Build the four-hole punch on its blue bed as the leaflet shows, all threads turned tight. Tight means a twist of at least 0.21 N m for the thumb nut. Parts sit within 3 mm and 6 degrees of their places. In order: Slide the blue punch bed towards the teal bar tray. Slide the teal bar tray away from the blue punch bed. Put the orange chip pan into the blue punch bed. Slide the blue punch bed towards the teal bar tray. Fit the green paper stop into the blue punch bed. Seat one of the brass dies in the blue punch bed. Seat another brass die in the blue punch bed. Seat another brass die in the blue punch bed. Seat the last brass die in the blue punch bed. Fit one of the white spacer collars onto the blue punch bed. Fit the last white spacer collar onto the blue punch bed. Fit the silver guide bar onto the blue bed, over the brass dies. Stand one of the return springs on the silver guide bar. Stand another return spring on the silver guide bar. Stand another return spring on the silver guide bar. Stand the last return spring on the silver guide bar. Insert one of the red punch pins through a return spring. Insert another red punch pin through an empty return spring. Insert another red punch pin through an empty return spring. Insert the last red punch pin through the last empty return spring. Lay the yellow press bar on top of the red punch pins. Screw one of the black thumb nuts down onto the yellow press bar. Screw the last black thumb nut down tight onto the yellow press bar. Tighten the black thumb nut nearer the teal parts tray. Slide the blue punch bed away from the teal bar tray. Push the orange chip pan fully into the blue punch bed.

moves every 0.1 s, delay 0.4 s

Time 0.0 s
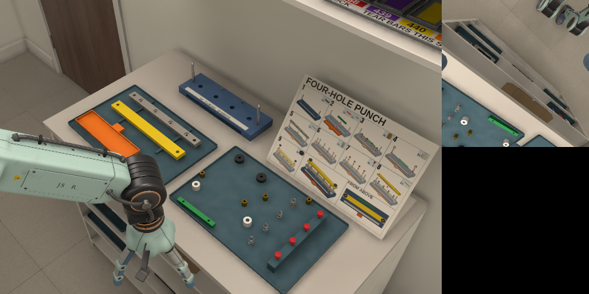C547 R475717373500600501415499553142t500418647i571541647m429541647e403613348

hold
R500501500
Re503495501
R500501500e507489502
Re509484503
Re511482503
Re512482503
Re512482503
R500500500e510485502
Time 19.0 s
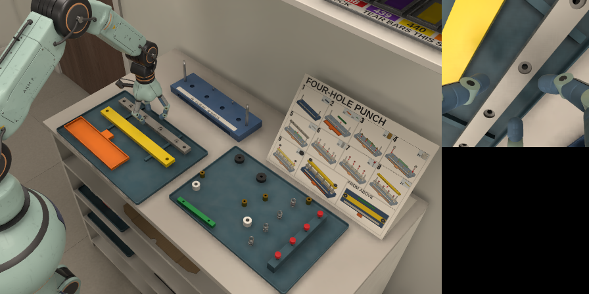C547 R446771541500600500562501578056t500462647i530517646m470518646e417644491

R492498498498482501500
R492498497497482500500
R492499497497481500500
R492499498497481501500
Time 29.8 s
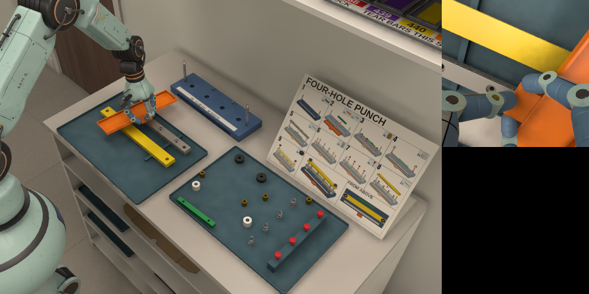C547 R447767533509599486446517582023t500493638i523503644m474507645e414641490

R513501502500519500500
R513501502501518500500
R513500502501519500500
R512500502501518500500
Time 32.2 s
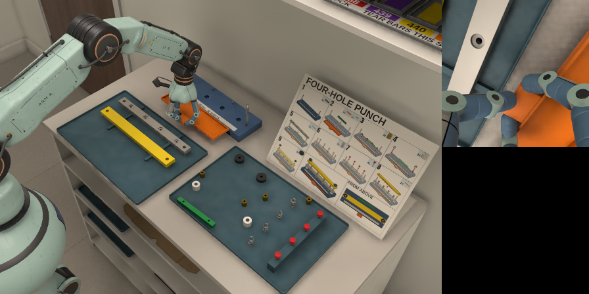C547 R473772538488599490573516567023t500493638i523503644m473507645e433663489

R500505501
R500506501501500499500
R500506501
R500505501
R500505501
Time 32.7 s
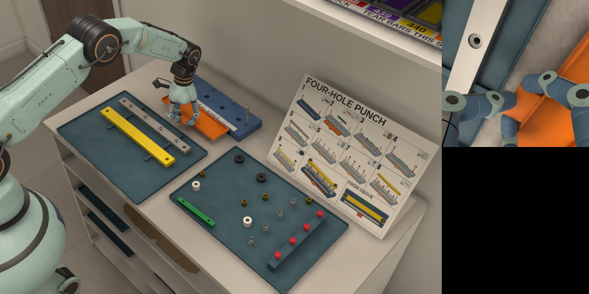C547 R473774538489599490573515567023t500493638i523503644m473507645e433664490

R500505501501501499500
R500505501
R500505501500500499500
R500506501
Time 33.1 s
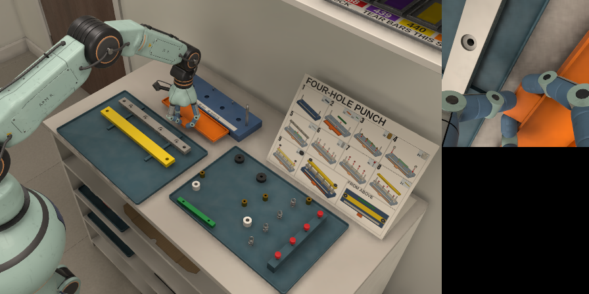C547 R473776539490599491573514567023t500493638i523503644m473507645e433665490

R501505501501500499500
R502502502
R503500503
R504500504i473495487
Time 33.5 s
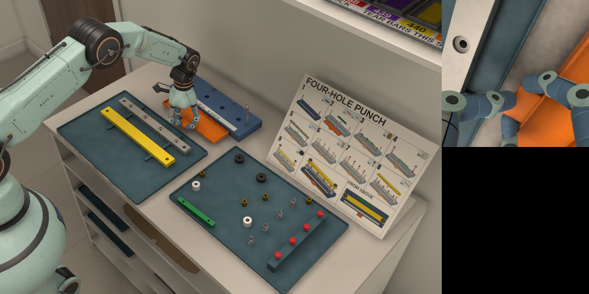C547 R473779539491599491573513567023t500493638i523503644m473507645e433666490

R505499504
R504499504
R503500503
R502501502
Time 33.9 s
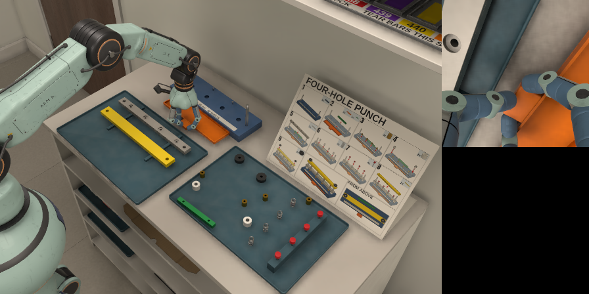C547 R474780540492599492573512567023t500493638i523503644m473507645e433667491

hold
hold
R507499506
R514499513
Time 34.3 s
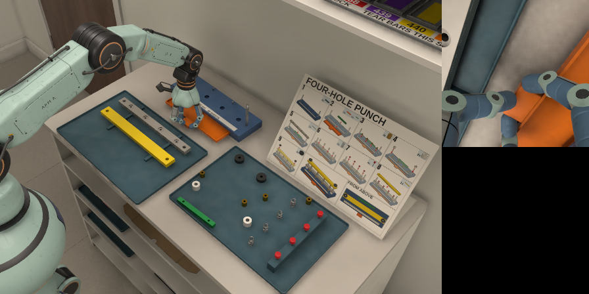C547 R476780542492599492573512567023t500493638i523503644m474507645e434670491

R516500514
R515500513499500500500i481493490m521492490
R508500507t500501500i492499498m508497498
R502501502t500499500i501501500m499500500
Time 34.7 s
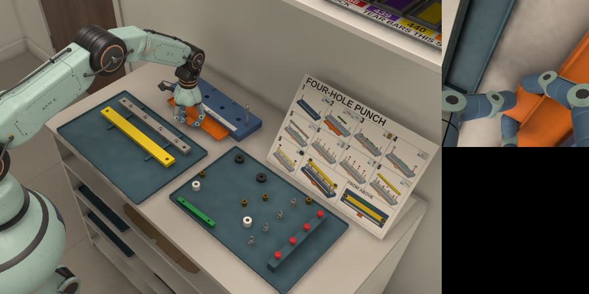C547 R478779544492599492573512567023t500493638i523503644m474507645e434672491

Rt500497500i502503500m497502500
Rt500495501i504503500m496502500
Rt500483506i506508501m495507501
Rt500482507i503510502m497508501
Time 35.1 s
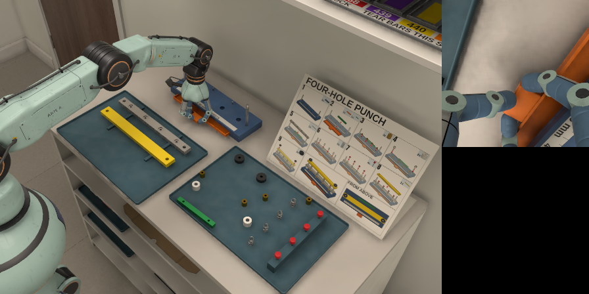C547 R483779548491599491573513567025t500492638i525503645m472507645e436685493

Rt500485506i501509502m501506501
Rt500491503m503503501
Rt500495501i499504500m503501500
hold
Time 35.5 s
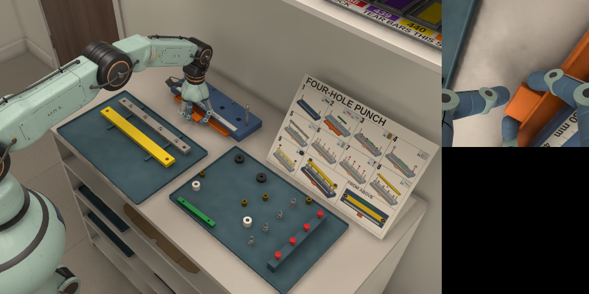C547 R483779548491599491573512567043t500477643i529510646m468514646e436684493

Ri500502500
Rt500499500
hold
hold
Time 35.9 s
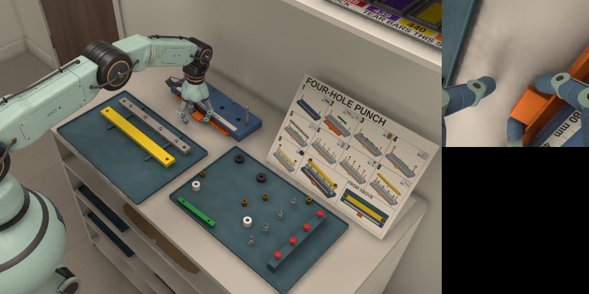C547 R483779548491599491573512567049t500468646i528516647m471517647e436684493

R494499494497500505500
R489499487494499508500
R492500482495499506500
R498499480
R507499483
R513500490500500500500
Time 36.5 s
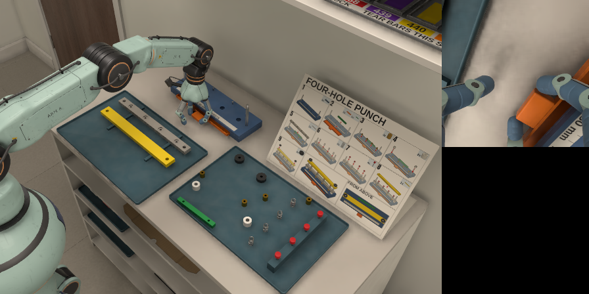C547 R480779545486598487572520567050t500467646i528517647m471517646e436686492

R511501498502500498500
R507500503504500496500
R502499502503500497500
hold
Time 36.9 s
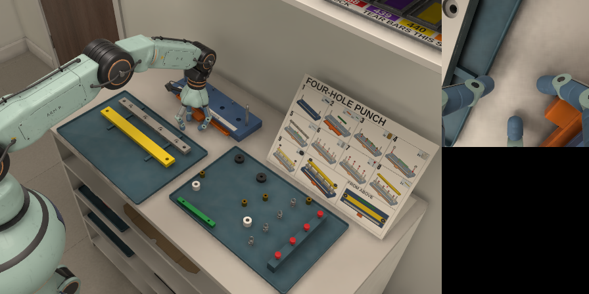C547 R482779538484598485571522567050t500467646i528517647m471517646e438682490

hold
hold
R501500501
R503500503
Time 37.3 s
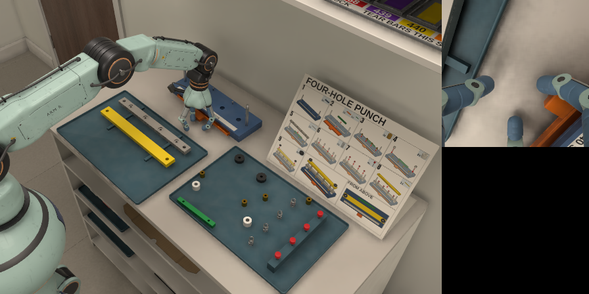C547 R484779539487599489572517567050t500467646i529517647m471517646e438679489

R504501503
R504501503
R504500504
R504500504
R504501504i500501500
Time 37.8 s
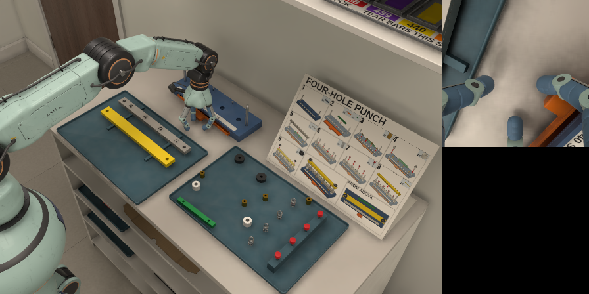C547 R485779540487599489572517567050t500467646i529517647m471517646e439680490

R500500500
Ri501505500
R499500499i501505500
Ri501505500
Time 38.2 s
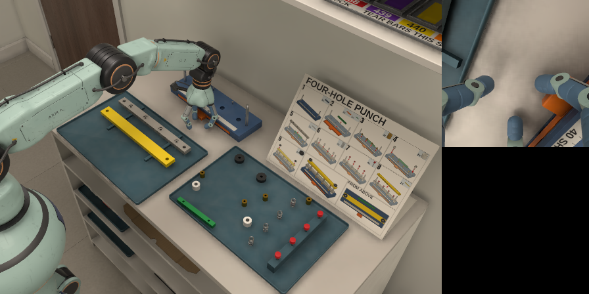C547 R487779541487599489572517567049t500467646i528513646m471517646e439686490

Ri501505501
hold
hold
R499499499i501505501
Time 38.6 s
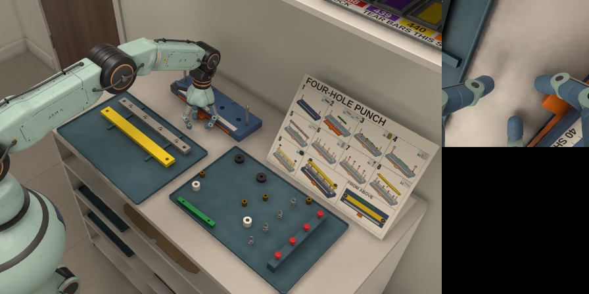C547 R486779541487599489572517567049t500467646i528515646m471517646e439684490

R497496498
R497489498i501504501
R500481500500500499500t500493500i506503500m495503500
R504481508502500497500t500487500i511504499m489507500
R508484517504500496500i510503499m490506500
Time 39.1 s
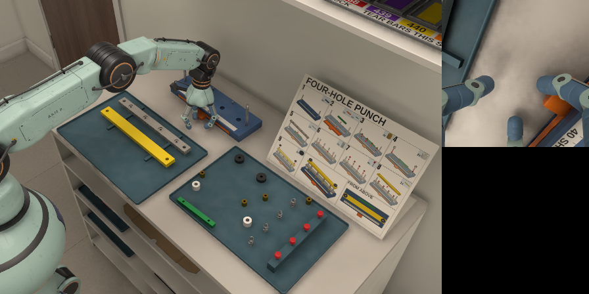C547 R486778541487599489572517567051t500467646i529519647m471517646e439682490

R514486527506500493500i506501500
R518488533509500490500
R517492534510500489500i501500500
R515496529509500490500
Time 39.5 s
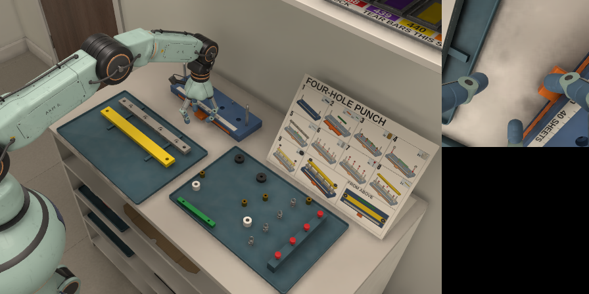C547 R487770544491599492573512568071t500456646i538523646m463522646e438677490

R510505517505500493500
R504511507502500497500
R501509503
hold
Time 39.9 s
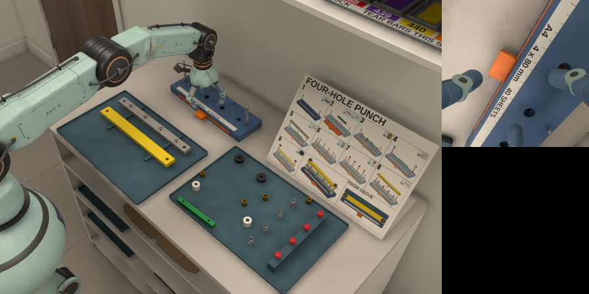C547 R495767558506600505573492568076t500454646i540523647m460523646e436681492

hold
hold
R501504499
R501509499500499501500
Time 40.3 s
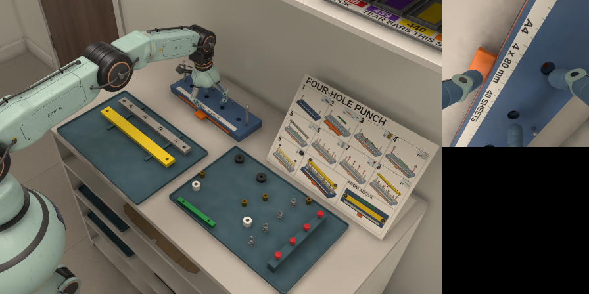C547 R496770560508599507573489568076t500454646i540523647m460523646e436685493

R501510500
R500508500
R500505500
hold
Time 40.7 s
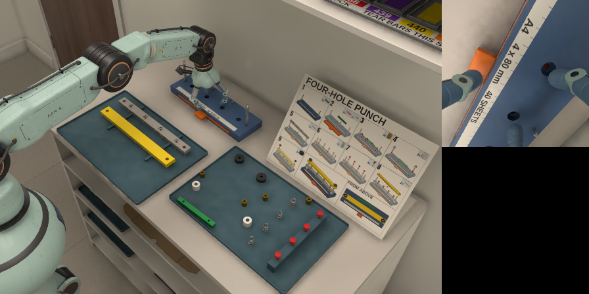C547 R496772560508599507572490568076t500454646i540523647m460523646e436687493

hold
hold
R500501500
R500503500
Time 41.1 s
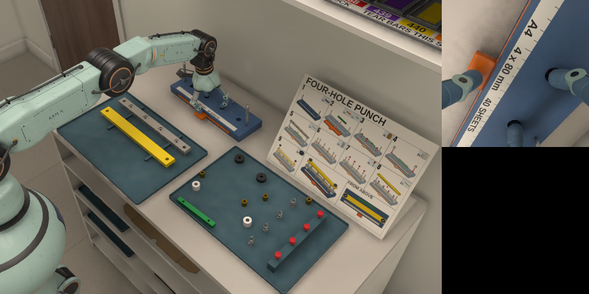C547 R496774560507599507572490568076t500454646i540523647m460523646e436689493

R500505500
R500506500
hold
hold
R499501498499500500500
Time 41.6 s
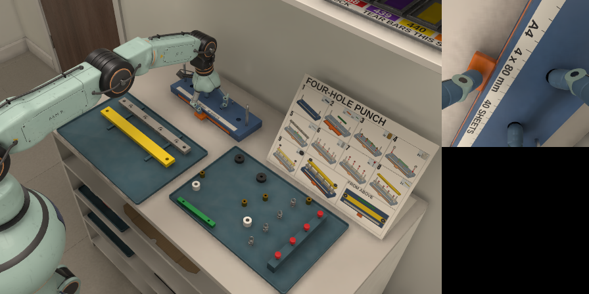C547 R496775560507599507572490568076t500454646i540523646m460523646e436690493

R497501496499500501500t500499501
R494501495498499503500
R492501493497499504500
R490501490496500503500i500495500
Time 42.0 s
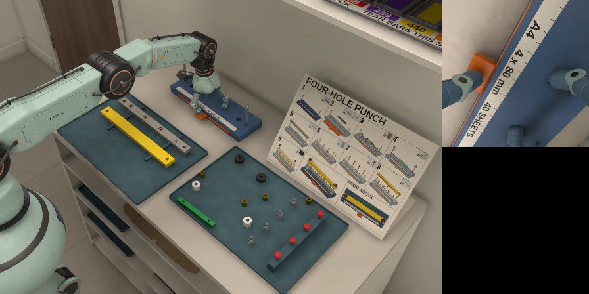C547 R496776560507600507572490568076t500455646i540523646m460523646e436691493

R488501488496500503500i500490500
R486501487498499503500i499485500m501491500
R484502485i499481500m501487501
R483502484498499502500i498477500m501484501
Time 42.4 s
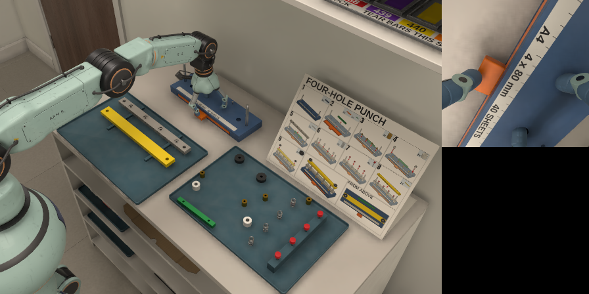C547 R494776558504600504572494569083t500453647i540533646m461530646e436690493

R482503484498499502500i497475500m501480501
R482506483i497473499m502477500
R482506482497499503500i496470499m503474500
R481506482i496468498m504471499
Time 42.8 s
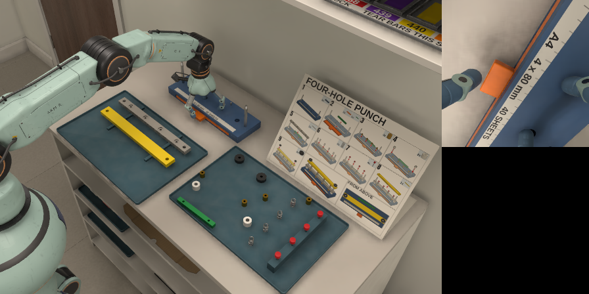C547 R490774554503600503572495570090t500453647i541539646m460539646e436677492

R481506482497499503500i495466498m505469499
R483506484i495465497m505468498
R485506486496499503500i494466496m506469497
Ri494468496m506471497
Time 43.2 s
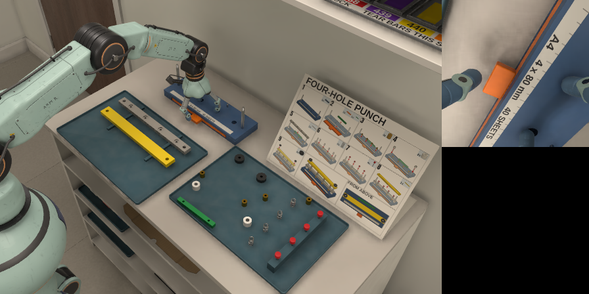C547 R487774551504600504571494570090t500453647i540538646m460540646e435670491

Ri493471496m507470496
Ri494471496m507470496
Ri494473496m506471495
R492506492i494476496m506473495
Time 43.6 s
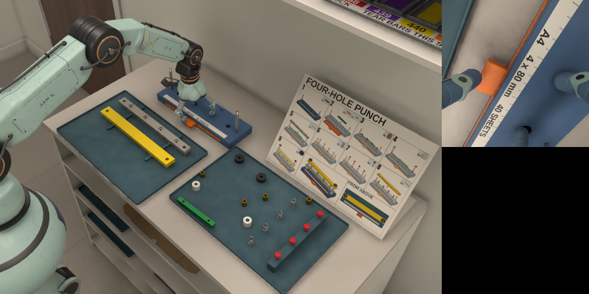C547 R484774548504600504570494571082t500453647i540529646m459530646e433665490

Ri495479496
Ri495487497m505482495
Rt500503499i495491498m505486496
R496504496t500500499i498495499m502489498
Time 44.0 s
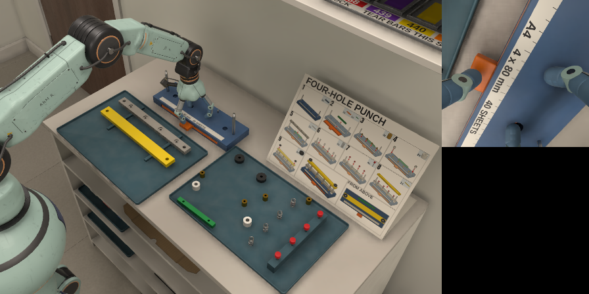C547 R483774547503600503570496571072t500453647i540511645m459514646e433664490

R496502496i499497499m501491498
R496500496i500499500m501493499
R496496496i501501500m500495499
R497490497i502502501m500496500
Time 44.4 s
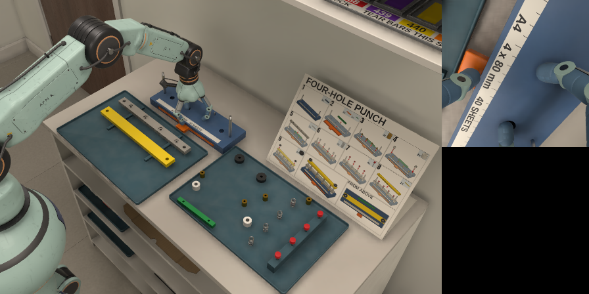C547 R483775547502600502570497571072t500451646i540509645m459511645e433665490

R498485498i503503501m499497500
R499487499i502508501m499507501
Ri501510500m498511501
Ri500509500m499511500
Rm500509500
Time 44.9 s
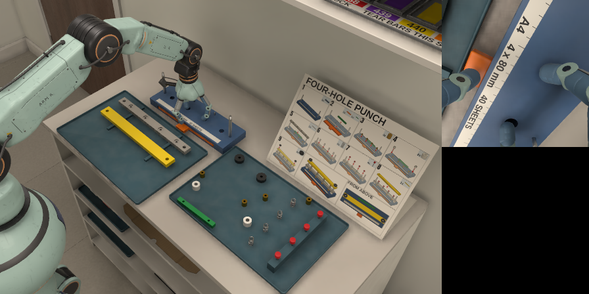C547 R482773546502600502570498571073t500452646i541512646m458510645e433663489

Rt500501500i498501500m503504500
R500500492t500512500i489495500m511496500
R501498481
R502497470500502500500t500512500i489494500m510494500
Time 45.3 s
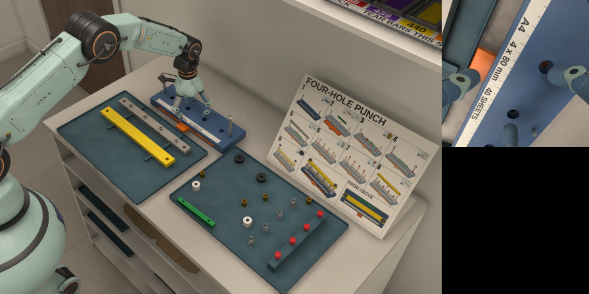C547 R482769546501600501570498571079t500452646i542523646m458520646e432661489

R502498463500505500500t500511500i490494500m510494500
R502498465500510500500t500511500i490494500m510494500
R502498472500515500500t500503499i495497499m505498499
R502499476500518500500t500511496i485492494m514492494
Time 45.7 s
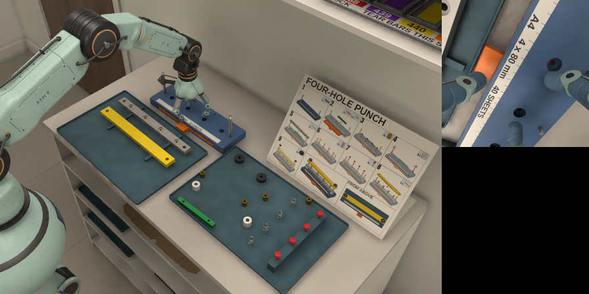C547 R482769542501600501570498571063t500461646i534520647m466520646e433658487

R501500478500519500500t500504499i495497498m505498498
R501499478500520500500t500510497i488493495m512493495
R501499477500519500500t500498502i501500502m498501502
R501499477500519500500t500505499i493496498m507496498
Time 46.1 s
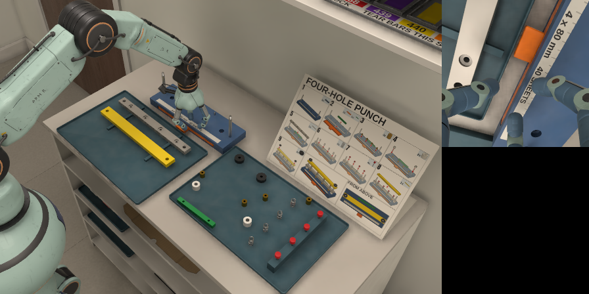C547 R483768526502600501582498557038t500473646i523513646m477513646e434648479

R501499478500519500500t500494503i508505504m492504504
R501499478500519500500t500495502
R502499479499518500500
R502499479499518500500i504502501
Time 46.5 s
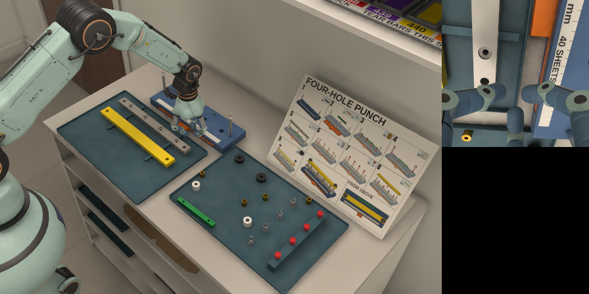C547 R484767516503600501595497531020t500479644i514508643m485509643e435643474

R501499478500519500500
R501499479500519500500
R501499479500519500500
R501499479499518499500
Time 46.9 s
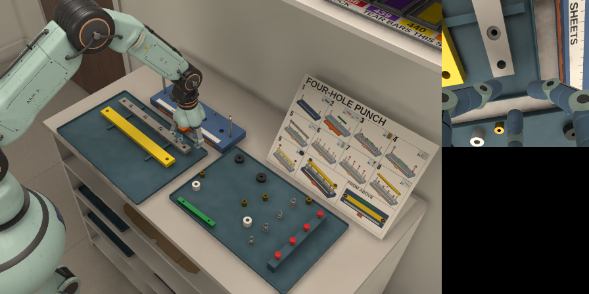C547 R484767508503600500600497506032t500475646i520512646m479512646e436641471

R501499480499518499500
R501499480500519500500
R501499480500519500500
R501500481500518500500
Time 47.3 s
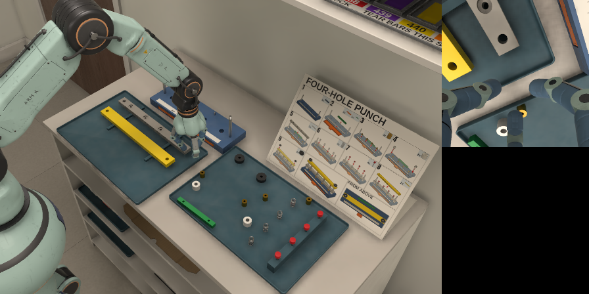C547 R485766497503600499596497473034t500475647i522512646m478512646e436637466

R501500482500518500500
R501500482499519500500
R501500482499519500500
R501500483500518500500
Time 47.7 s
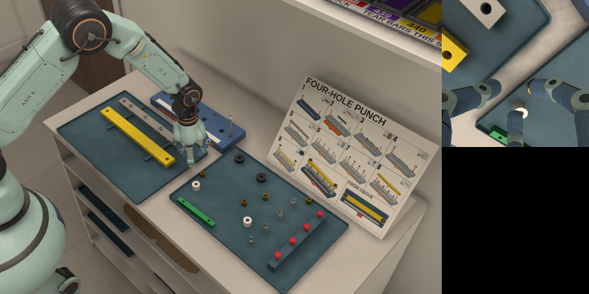C547 R485766488503600498584497447034t500475647i522512646m478512646e437635461

R501500484500518499500
R501500484499519499500
R501500484499519500500
R501500484500519500500
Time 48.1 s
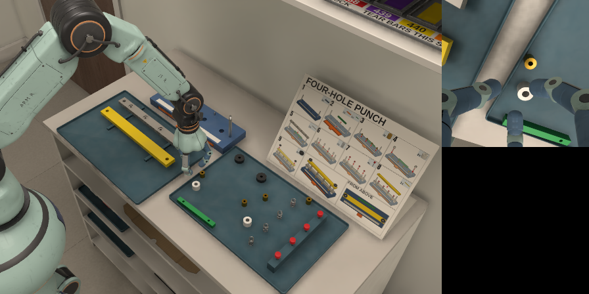C547 R486766481502600497568496427034t500475647i522512646m478512646e438634459

R501500485500519500500
R501500485499519500500
R501500486499518500500
R501500486500518500500
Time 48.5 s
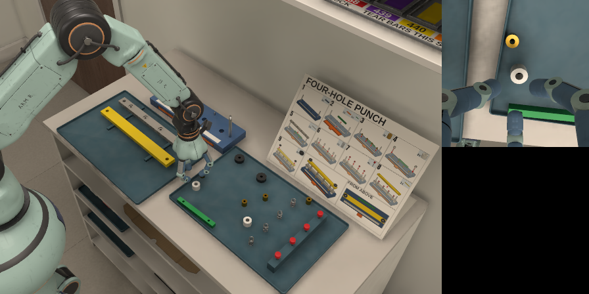C547 R486766473502600496542496409034t500475647i522512646m478512646e439633454

R501500486500519500500
R501500487499519500500
R500500487499519500500
R500500488500518500500
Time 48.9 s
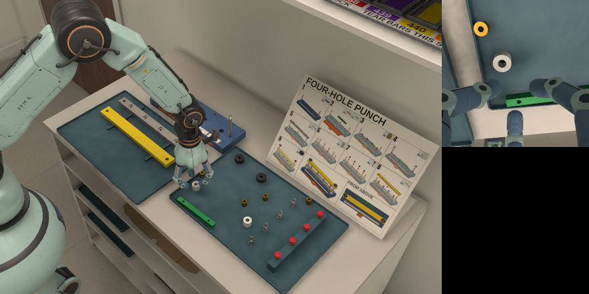C547 R487766467501600495517495402034t500475647i522512646m478512646e440632452

R501500489500518500500
R501499488500519500500
R501499489500519500500
R501499490499518500500
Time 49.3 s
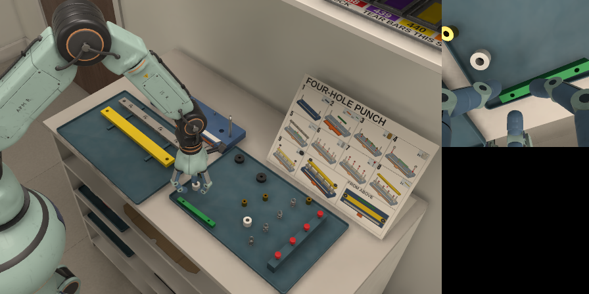C547 R487766461499600495488495401034t500475647i522512646m478512646e441632449

R501500490499518500500
R501501490500518500500
R501501489500516500500
R501506490500511500500
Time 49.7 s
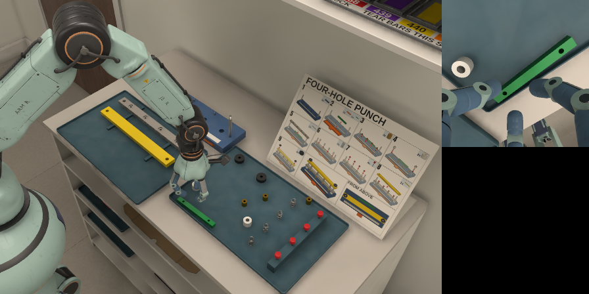C547 R488765456498600496460495409034t500475647i522512646m478512646e441631446

R500513492500505500500
R500513496
hold
hold
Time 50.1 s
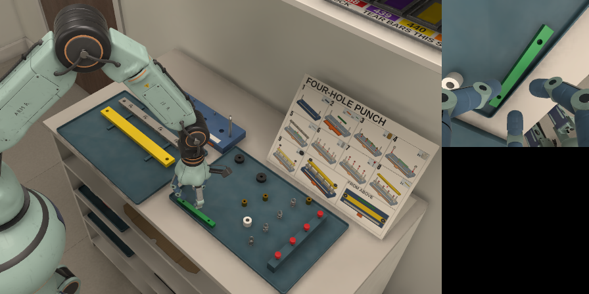C547 R488766452496600496437494422034t500475647i522512646m478512646e442631443

R500501500t500501500i499500500
R500509500t500502499i498499499m502499499
R501516501t500505498i493496497m506497498
R501518501t500501500i499499500m501500500
